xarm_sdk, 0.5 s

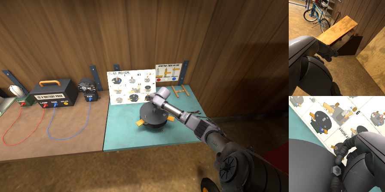R 485 -654 122, -1 -1 -100, 82 -57 -1, 13, tips 16 26 108, 23 66 110, 5 43 73, -11 40 65, -27 37 59. L 538 459 521, 71 41 -57, 50 -87 0, 96, tips 15 12 123, 26 -105 124, 5 -106 125, -16 -106 122, -40 -102 103. Base. Head -58 45. Camera 203 -69 854, 37 -60 -71, -85 -53 0
right.set_servo_cartesian([484.9, -653.7, 122.0, -179.5, 0.7, 55.6])
right.set_gripper_position(116)
right.move_thumb(15.5, 26.4, 108.1)
right.move_index(22.6, 65.5, 110.0)
right.move_middle(5.0, 43.4, 72.5)
right.move_ring(-11.3, 39.8, 64.6)
right.move_little(-27.0, 37.4, 58.6)
left.set_servo_cartesian([537.7, 459.5, 521.4, 179.9, -55.0, 30.0])
left.set_gripper_position(850)
left.move_thumb(15.0, 12.0, 123.1)
left.move_index(25.9, -105.4, 124.4)
left.move_middle(5.0, -106.2, 125.3)
left.move_ring(-16.1, -106.4, 121.7)
left.move_little(-39.7, -102.0, 103.2)
base.move(0.0, 0.0, 0.0)
head.move(-58.2, 44.9)

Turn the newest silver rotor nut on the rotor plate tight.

right.set_servo_cartesian([488.3, -653.7, 124.4, -180.0, -0.1, 97.4])
right.set_gripper_position(114)
right.move_thumb(15.5, 27.1, 107.8)
right.move_index(23.1, 65.4, 110.1)
right.move_middle(5.0, 43.5, 74.0)
right.move_ring(-11.3, 40.1, 66.1)
right.move_little(-27.3, 37.3, 59.1)
left.set_servo_cartesian([538.0, 459.5, 521.6, 180.0, -55.1, 30.0])
left.move_thumb(15.0, 11.9, 123.1)
